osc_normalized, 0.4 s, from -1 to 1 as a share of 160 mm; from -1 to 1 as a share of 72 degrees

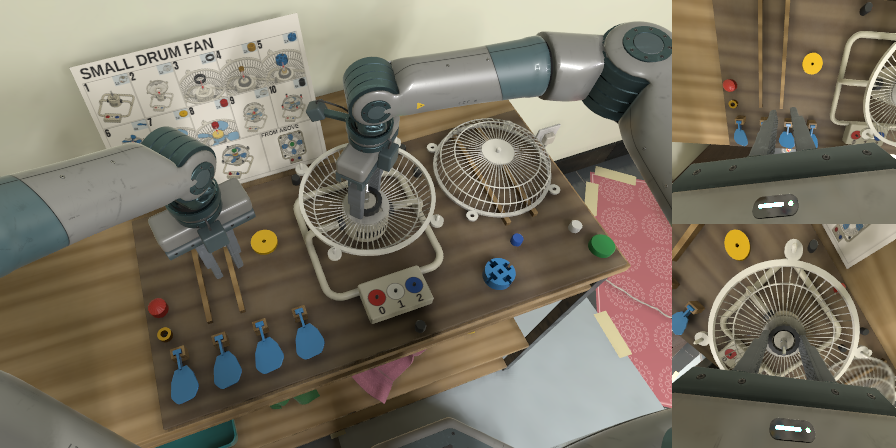R 601 26 118, 1 0 -100, 67 -74 0, 55. L 539 289 150, 0 0 -100, 21 -98 0, 24. Base. Camera 149 220 849, 49 -15 -86, -33 -94 -2

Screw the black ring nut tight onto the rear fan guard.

[0.004, 0.002, -0.002, 0.005, -0.001, -0.654, 0.30, 0.000, 0.000, 0.000, 0.000, 0.000, 0.000, 0.62, 0.000, 0.000, 0.000]
